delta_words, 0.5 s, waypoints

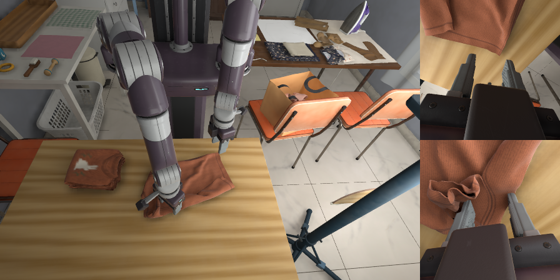R -82 731 296, -2 100 2, 77 3 -64, 53. L 82 640 494, 0 100 -1, -43 1 90, 43. Base. Camera 1528, 6 78 63, 100 -8 0

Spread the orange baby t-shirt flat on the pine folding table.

R left 9 down 1 away 8 tipaway 0 open 17 L right 0 B500500500
